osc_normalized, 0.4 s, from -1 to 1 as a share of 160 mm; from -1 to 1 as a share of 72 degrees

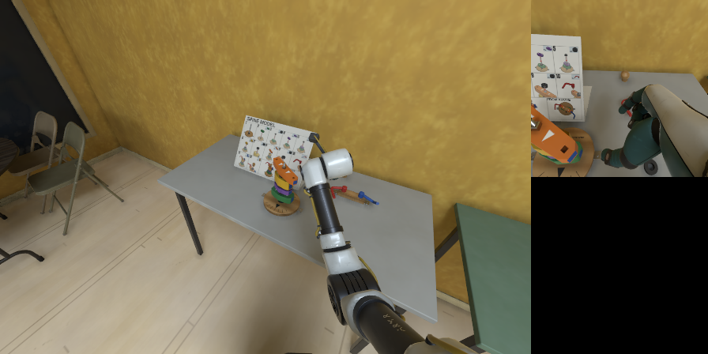R 627 -363 248, 48 23 -85, 44 -90 0, 41, tips 15 9 125, 15 85 125, 6 44 74, -10 40 66, -21 39 60. Base. Camera 84 -25 721, 76 -19 -62, -24 -97 0

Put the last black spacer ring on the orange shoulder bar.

[-0.364, -0.358, -0.188, 0.007, -0.012, 0.135, 0.15, 0.000, 0.000, 0.000, 0.000, 0.000, 0.000, 0.000, 0.000, 0.000, 0.000, 0.000, 0.000, 0.000, 0.000, 0.000, 0.000, 0.000, 0.000]
